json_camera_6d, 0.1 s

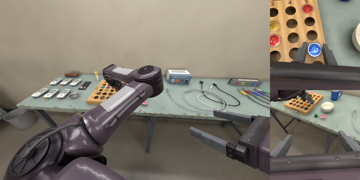R 206 91 253, -43 -5 90, 87 -29 40, 110. L -101 -9 776, 21 25 95, 95 19 -26, 36. Camera 520, 0 -80 -60
{"right": {"position": [0.206, 0.091, 0.253], "rotation": [-0.238, -0.956, -0.170, 0.868, -0.288, 0.404], "gripper": 0.110}, "left": {"position": [-0.101, -0.009, 0.776], "rotation": [0.239, -0.950, 0.199, 0.949, 0.185, -0.256], "gripper": 0.036}}

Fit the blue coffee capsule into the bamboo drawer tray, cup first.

{"right": {"position": [0.206, 0.091, 0.253], "rotation": [-0.239, -0.956, -0.171, 0.868, -0.289, 0.403], "gripper": 0.110}, "left": {"position": [-0.102, -0.020, 0.768], "rotation": [0.240, -0.950, 0.198, 0.949, 0.186, -0.256], "gripper": 0.032}}
